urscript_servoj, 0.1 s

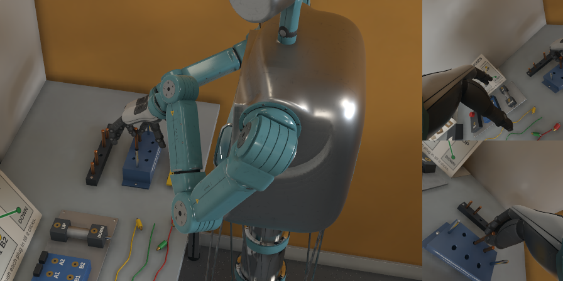R joints 7 41 -38 95 8 -45 48, 421 -289 130, 5 -1 -100, 100 -1 5, 1, tips 15 40 124, 24 55 125, 6 56 125. L joints 24 -4 -56 119 -14 -114 49, 346 -23 351, 0 0 -100, -100 0 0, 96, tips 15 12 123, 21 -106 124, 4 -106 125. Torso joints 543. Base. Camera 13 1217 1565, 9 -72 -69, -99 -16 4
servoj([0.1256, 0.7221, -0.6548, 1.6626, 0.1344, -0.7882, 0.8309]) # right
rq_move(253) # right
set_thumb([0.015, 0.040, 0.124]) # right
set_index([0.024, 0.055, 0.125]) # right
set_middle([0.006, 0.056, 0.125]) # right
servoj([0.4263, -0.0618, -0.9797, 2.0800, -0.2496, -1.9872, 0.8605]) # left
rq_move(0) # left
set_thumb([0.015, 0.012, 0.123]) # left
set_index([0.021, -0.106, 0.124]) # left
set_middle([0.004, -0.106, 0.125]) # left
set_torso([0.543])
set_base([0.000, 0.000, 0.0000])

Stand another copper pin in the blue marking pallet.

servoj([0.1247, 0.7064, -0.6575, 1.6341, 0.1211, -0.7683, 0.8304]) # right
rq_move(255) # right
set_thumb([0.016, 0.046, 0.122]) # right
set_index([0.023, 0.051, 0.124]) # right
set_middle([0.006, 0.053, 0.124]) # right
